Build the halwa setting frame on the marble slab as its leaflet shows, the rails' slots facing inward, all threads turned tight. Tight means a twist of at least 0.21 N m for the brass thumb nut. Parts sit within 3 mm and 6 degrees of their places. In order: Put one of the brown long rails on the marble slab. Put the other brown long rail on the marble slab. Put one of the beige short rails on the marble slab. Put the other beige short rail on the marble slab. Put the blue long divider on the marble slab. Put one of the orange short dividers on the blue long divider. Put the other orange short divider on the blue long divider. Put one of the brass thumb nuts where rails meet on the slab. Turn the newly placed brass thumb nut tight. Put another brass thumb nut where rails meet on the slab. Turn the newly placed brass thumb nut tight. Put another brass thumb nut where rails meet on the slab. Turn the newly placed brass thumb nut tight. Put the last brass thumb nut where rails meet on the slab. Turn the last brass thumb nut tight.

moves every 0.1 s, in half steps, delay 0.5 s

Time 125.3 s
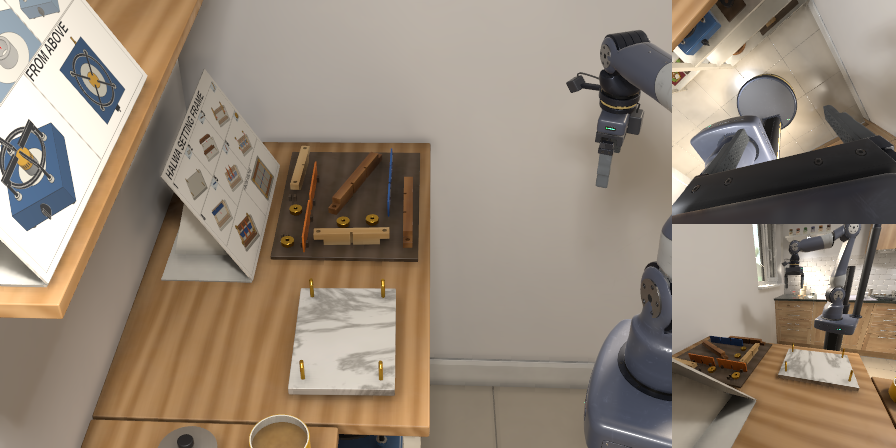C537 R614749620500600500539501592110e633670541

hold
B502498500
B508492501
B516485503
B523477504
B530471504
B536465505
B541460506
B544457507
B546455507
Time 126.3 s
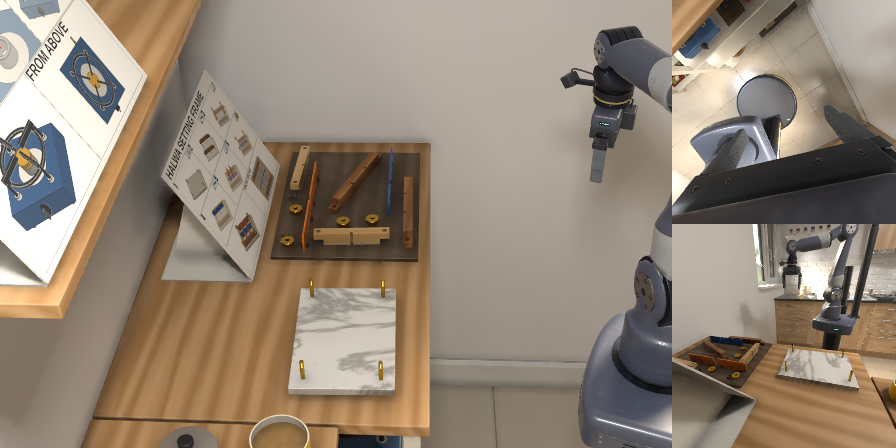C537 R611749627499600500538500592110e629670549

B548454507
B547455507
B546456507
B542459506
B537464505
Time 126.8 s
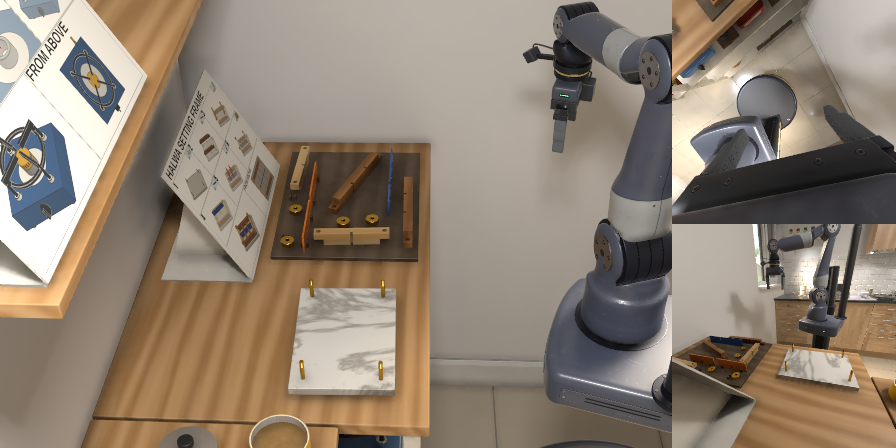C537 R596749656499600500536500593110e617670578

B531469505
B525475504
B519482503
B511490502
hold
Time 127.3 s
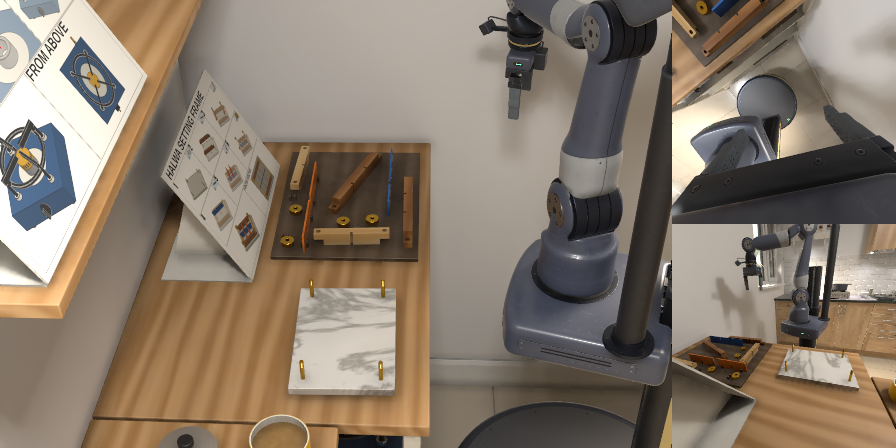C537 R580749685500600499534501594110e603670607

hold
hold
hold
R480518494500478500492
R457538486500454500477
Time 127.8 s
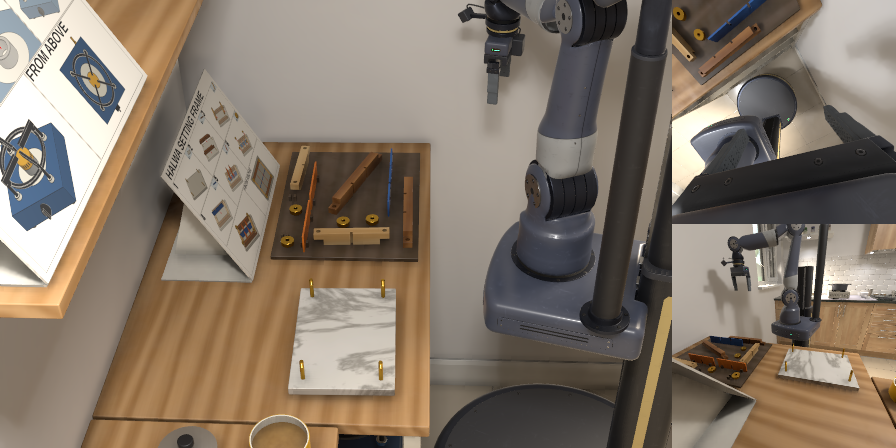C537 R574749696500600499533501594110e598670618

R437556480500432500500
R424566477500416500473
R417574474500408500500
R413576472500406500477
R415576473500406500500
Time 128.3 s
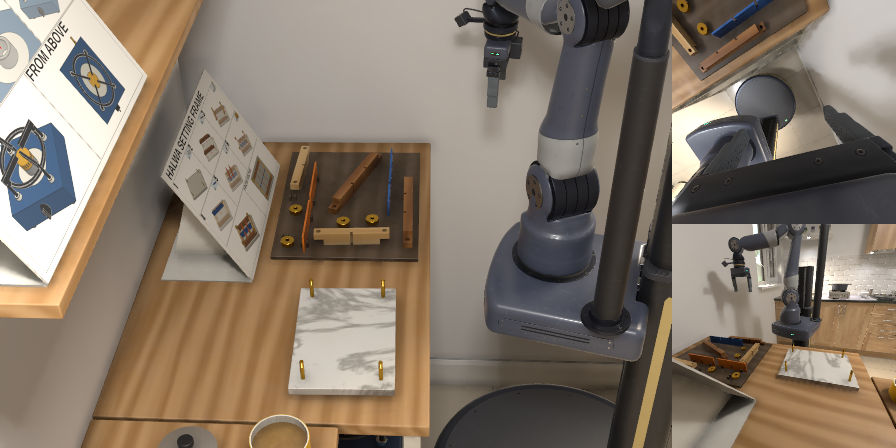C537 R570753694500600500517500599099e598670619

R415576473499404502479
R418574472499404502500
R423572476501406503484
R437562480501420503500
R452554485499438502500
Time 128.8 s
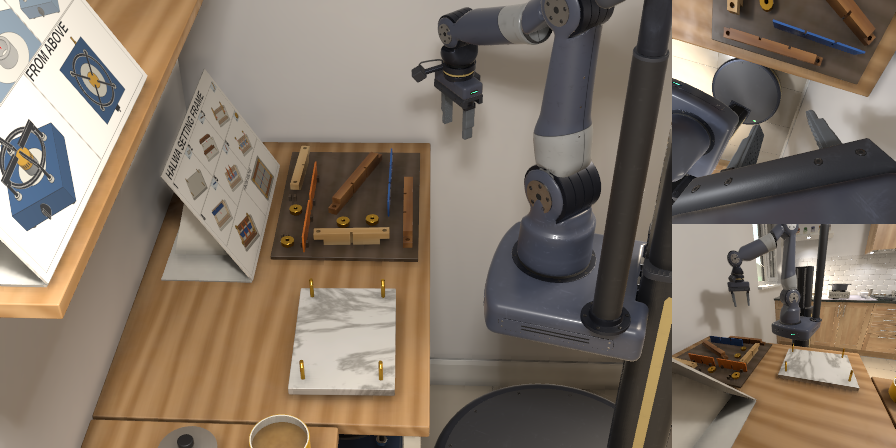C537 R548773687501600500437501578058e591670630

R468548491499466502500
R480542494
R491524496
R498506499502500501500
hold
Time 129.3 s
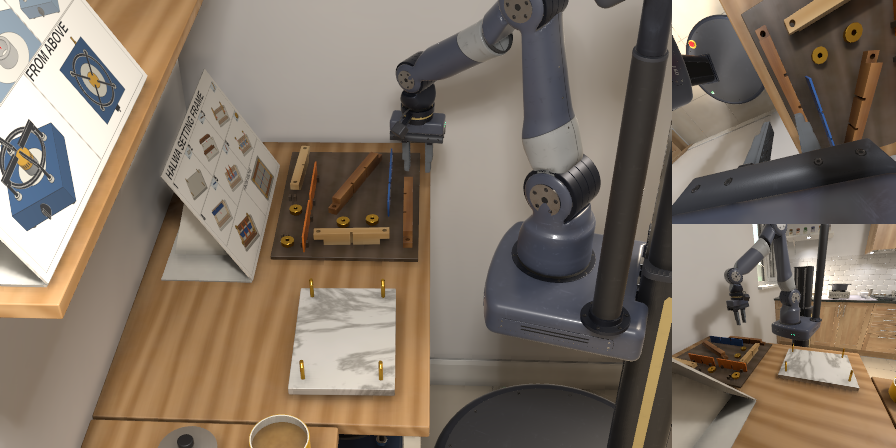C537 R529791681501600500401501511034e575674642

hold
hold
hold
R500514493
R500528486500502500500
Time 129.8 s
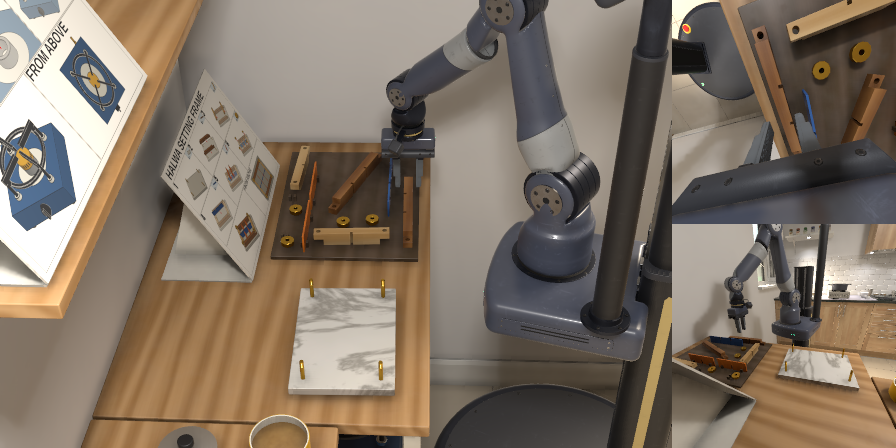C537 R526797680500600500400500506034e570676645

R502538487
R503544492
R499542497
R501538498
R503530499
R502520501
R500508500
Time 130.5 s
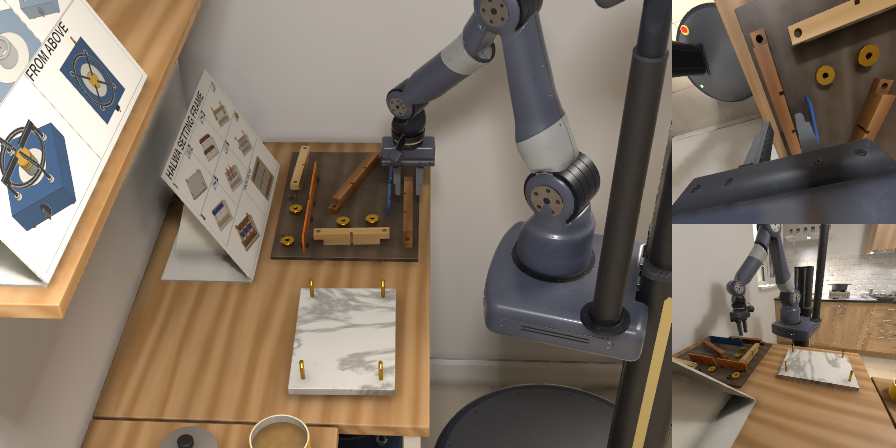C537 R526803678500600500400500507034e565678648

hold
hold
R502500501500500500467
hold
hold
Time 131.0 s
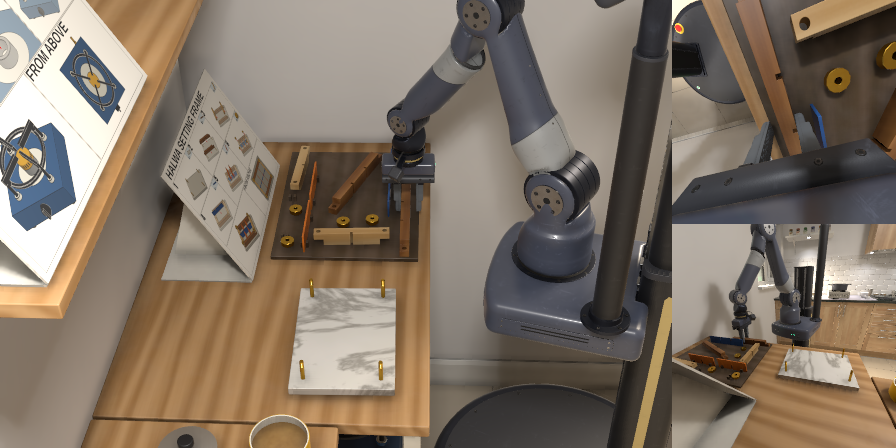C537 R526812678500600500400500507034e561681651

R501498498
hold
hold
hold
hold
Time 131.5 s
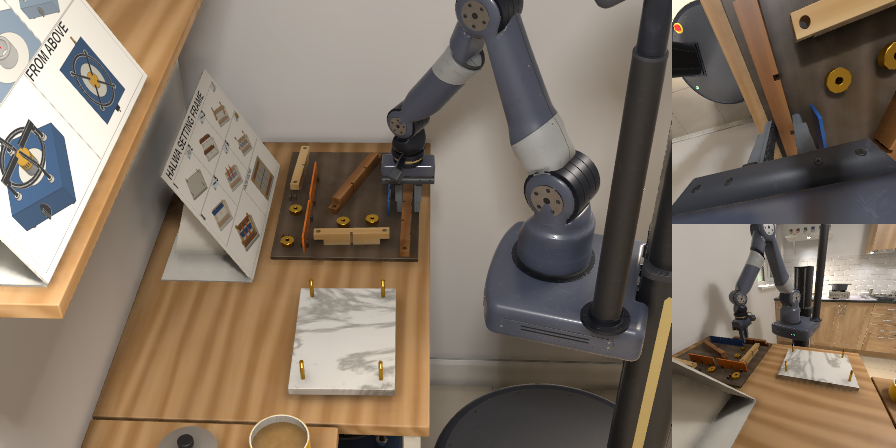C537 R526812678500600500400500507020e561681651

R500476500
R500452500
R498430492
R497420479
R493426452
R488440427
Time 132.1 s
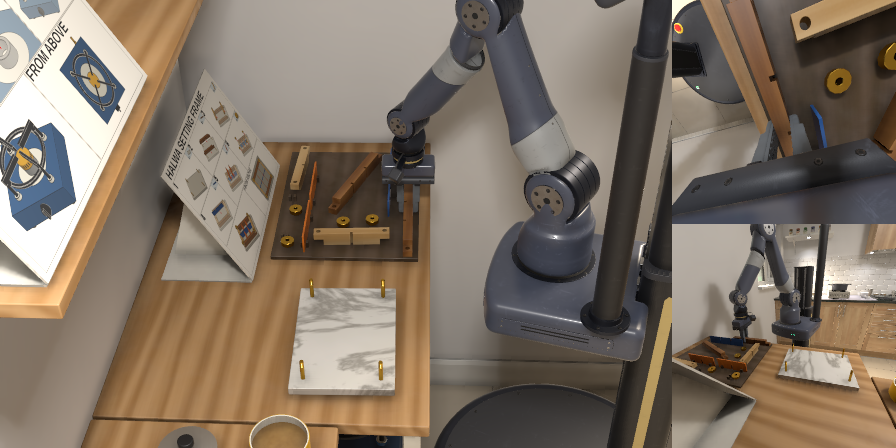C537 R526810678500600500400500507020e562680650

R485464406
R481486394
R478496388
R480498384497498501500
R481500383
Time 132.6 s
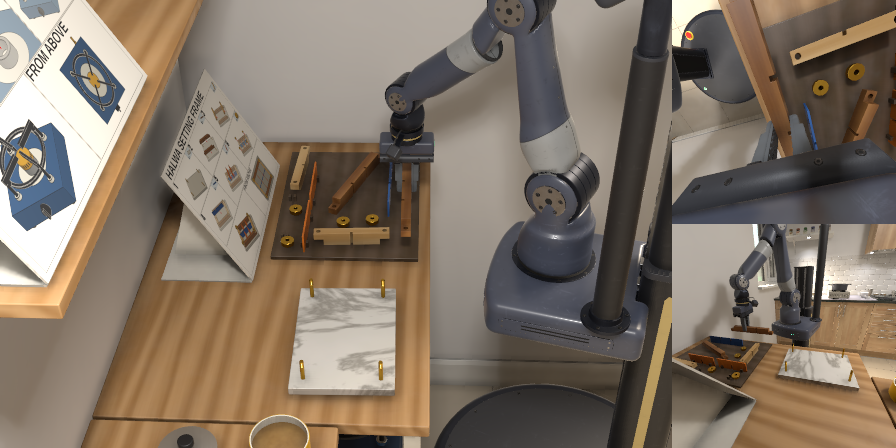C537 R524791668500600501400500507020e575673637

R480502384
R479502386
R480500384
R479500383
R479502383
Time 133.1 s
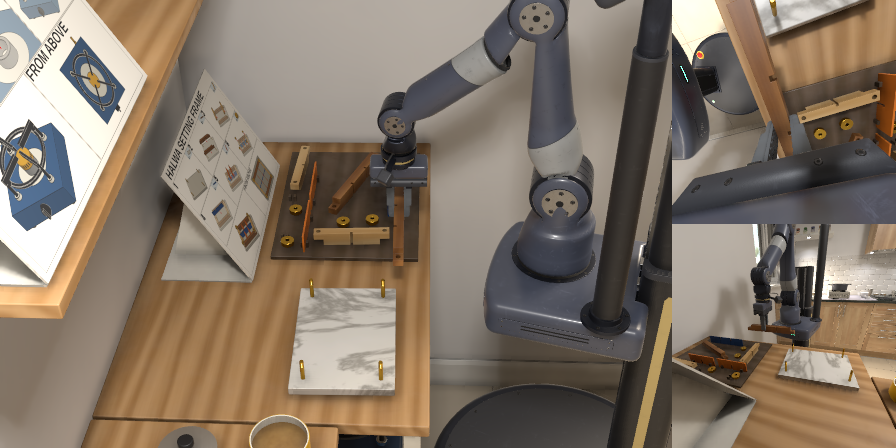C537 R519789637500600501400500506020e578672627

R479502383
R480502389497500501500
R484508401
R486514419
R490522443
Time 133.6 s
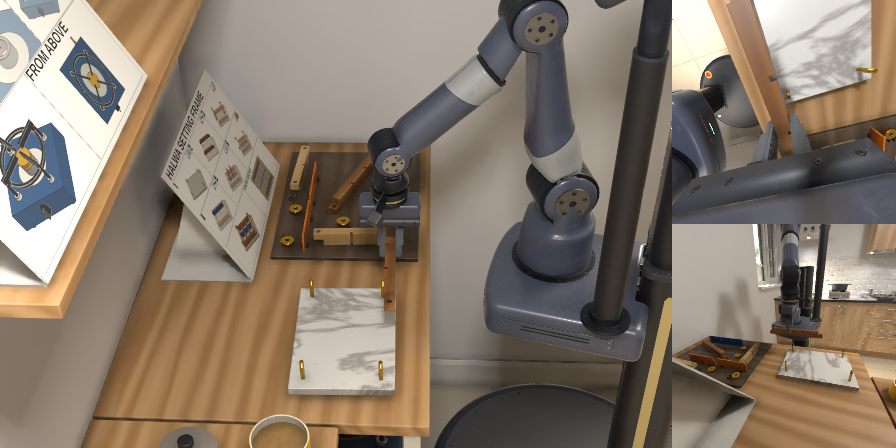C537 R513789606500600501400500506020e573673619

R494526465
R498518484
hold
hold
hold
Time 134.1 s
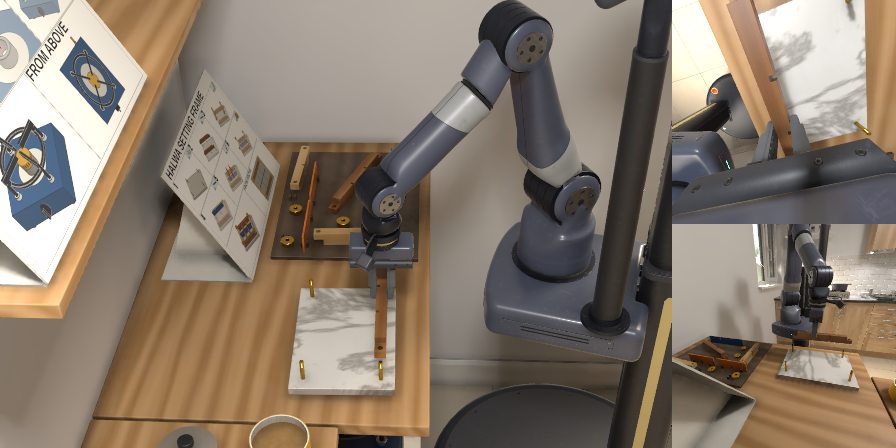C537 R509792582500600501400500506020e565677609

hold
hold
R501498503
hold
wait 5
R503500517
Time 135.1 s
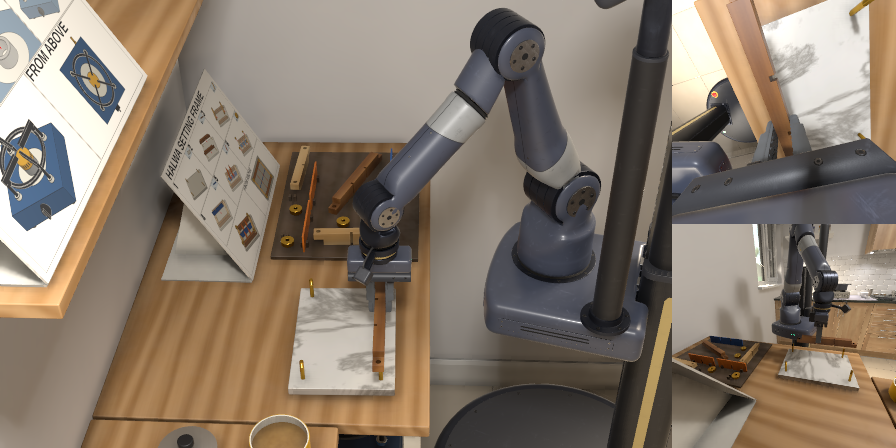C537 R509794580500600500400500506020e563678608

R506502530500498500500
R506502538
R506502535
R505500522
R503500507
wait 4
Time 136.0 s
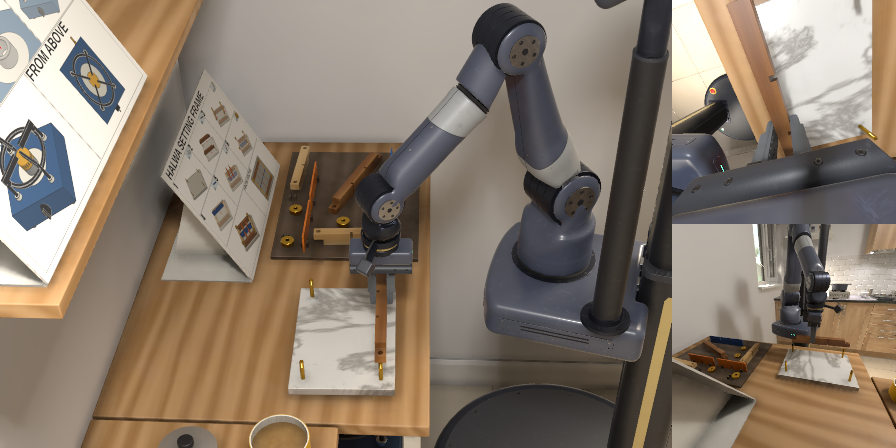C537 R510795587500600500400500505020e564677611

hold
R501504503
R501510503
R502516501
R502516501
R502516501
R501516503
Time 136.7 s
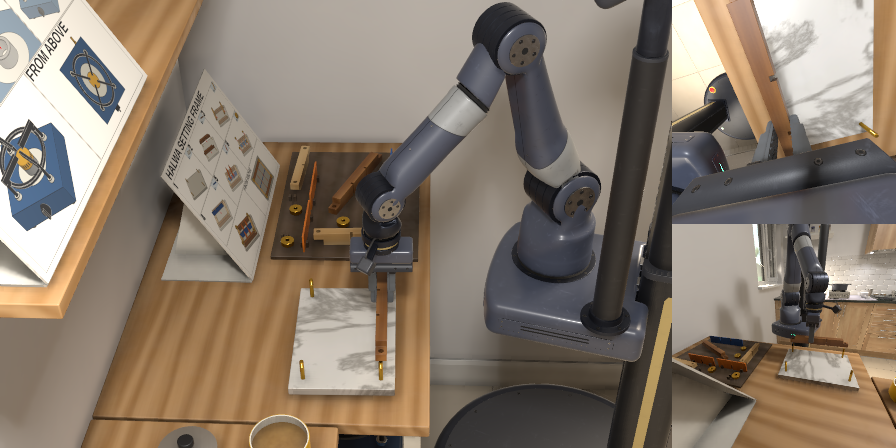C537 R510796587500600500400500505020e563677611

R502518501
R502516501
R502510501
hold
hold
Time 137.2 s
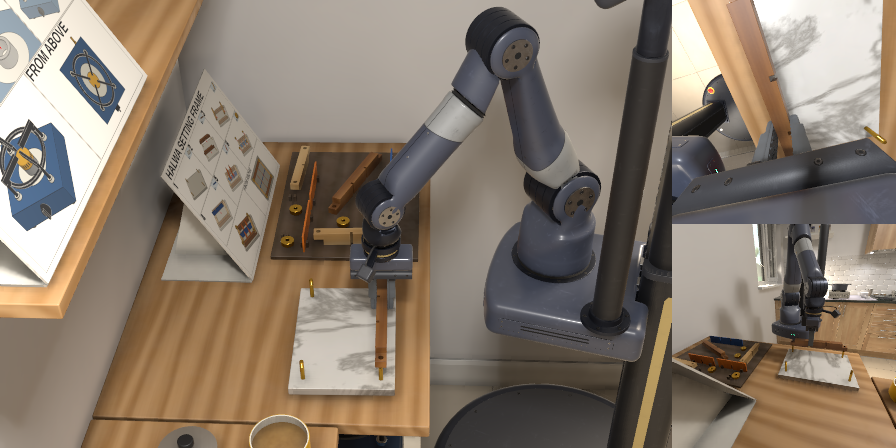C537 R509801587500600500400500505020e560679609

hold
R502510501
R503520502
R503524502
R504518501
R504514501
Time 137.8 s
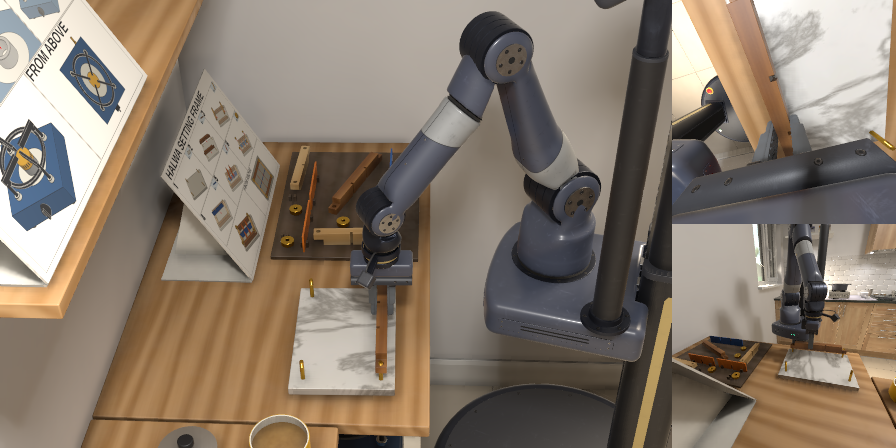C537 R509803587500600500400500505020e558680608

R503510502
hold
hold
hold
R504500501500498500515
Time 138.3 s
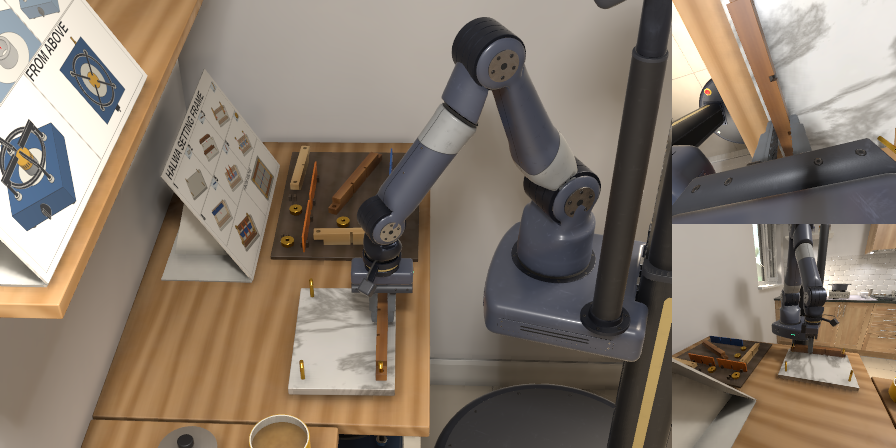C537 R510809587500600500400500505020e555682607

hold
R502498501
hold
hold
hold
R501476506
